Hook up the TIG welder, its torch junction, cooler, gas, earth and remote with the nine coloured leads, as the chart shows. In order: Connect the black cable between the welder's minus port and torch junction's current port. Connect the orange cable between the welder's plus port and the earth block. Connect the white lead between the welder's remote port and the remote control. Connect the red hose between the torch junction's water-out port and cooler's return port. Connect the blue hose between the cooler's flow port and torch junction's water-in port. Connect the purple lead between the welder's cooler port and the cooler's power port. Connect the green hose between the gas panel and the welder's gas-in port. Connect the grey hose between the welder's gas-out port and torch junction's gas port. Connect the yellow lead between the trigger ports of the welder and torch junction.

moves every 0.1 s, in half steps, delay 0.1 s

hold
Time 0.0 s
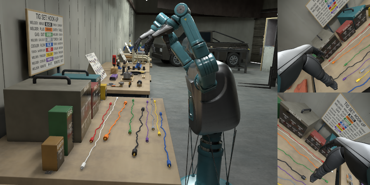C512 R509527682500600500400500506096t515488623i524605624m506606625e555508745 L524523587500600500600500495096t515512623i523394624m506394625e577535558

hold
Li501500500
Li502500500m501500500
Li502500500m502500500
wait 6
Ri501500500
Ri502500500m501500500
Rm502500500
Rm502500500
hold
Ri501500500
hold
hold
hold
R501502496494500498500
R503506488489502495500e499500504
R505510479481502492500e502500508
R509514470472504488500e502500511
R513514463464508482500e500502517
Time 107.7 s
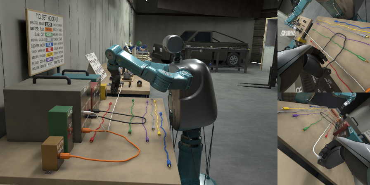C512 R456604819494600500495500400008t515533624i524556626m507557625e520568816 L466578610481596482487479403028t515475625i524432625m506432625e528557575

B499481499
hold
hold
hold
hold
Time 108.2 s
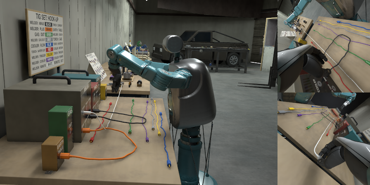C512 R456604826494600501494500400008t516533624i524557626m507556625e521568826 L466578617481597482487479403028t515475625i524432625m506432625e529557585

hold
hold
hold
hold
R499500484
R496500463
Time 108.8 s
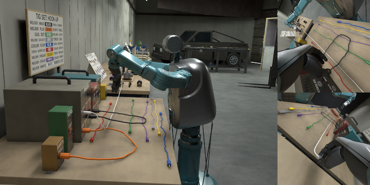C512 R456604826494600501494500400008t516533624i524557626m507556625e521568826 L466578617481597482487479403028t515475625i524432625m506432625e529557585

R494500438
R493500418
R492500402
R489500396
R490498401e491506492
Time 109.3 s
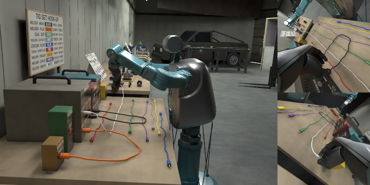C512 R455604806494600501494501400008t516533624i524557626m507557625e523572828 L466578617481597482487479403028t515475625i524432625m506432625e529557585

R491500414
R494500438
R497500459
R499500480
R499500494
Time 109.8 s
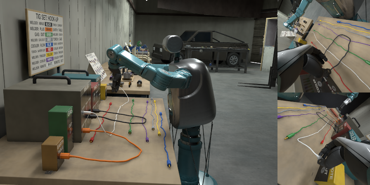C512 R453604789494600501494501400008t516533624i524557626m507557625e520574825 L466578617481597482487479403028t515475625i524432625m506432625e529557585

hold
hold
hold
R496514499t501519493m499493497
R491530499
R484548499499498502500
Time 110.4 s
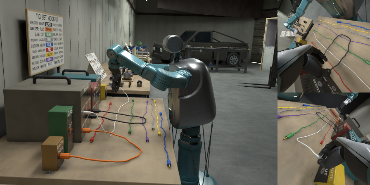C512 R452605788494600501494500400008t516533624i524557626m507557625e520574825 L466578617481597482487479403028t515475625i524432625m506432625e529557585

R480558498
R477558499
R477548499
R478528500502498501500
R481512499
